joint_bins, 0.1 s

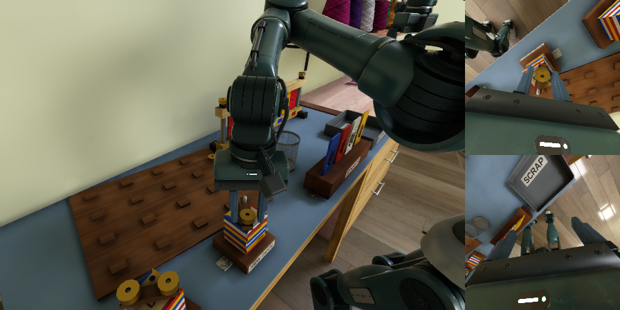R joints 113 35 -86 104 -67 102 -108, 400 -116 302, 0 0 -100, 0 -100 0, 110. L joints 106 16 93 137 -95 -73 12, 88 487 121, 0 0 -100, 29 96 0, 36. Torso joints 409. Base. Camera -196 607 439, 81 -25 -53, -29 -96 2

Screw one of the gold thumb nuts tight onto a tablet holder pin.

128 128 128 128 128 128 128 255 128 128 128 128 128 128 128 42 128 128 128 128
